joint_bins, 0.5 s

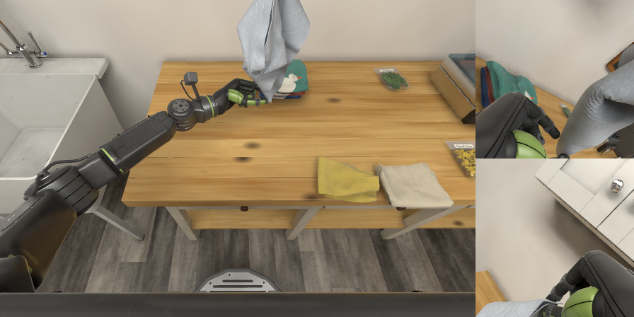R joints 105 42 -73 105 65 -59 41, 565 -68 1294, 45 22 -87, 74 46 50, 0, tips 15 38 125, 16 53 126, 6 45 63, -10 43 56, -22 42 51. L joints 49 23 -61 76 133 -19 6, 579 -71 1017, -16 -98 -8, -99 16 1, 10, tips 15 -29 124, 15 -65 125, 7 -43 74, -10 -40 66, -22 -39 60. Torso joints 470. Base. Head 0 56. Camera 107 -1 1426, 55 0 -83, 0 -100 0

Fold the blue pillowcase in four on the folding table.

128 128 128 128 128 128 128 0 128 128 128 128 128 128 128 128 128 128 128 128 128 128 128 128 127 128 128 128 128 128 0 128 123 128 129 132 128 128 128 128 128 128 128 128 128 128 128 128 128 128 128 128
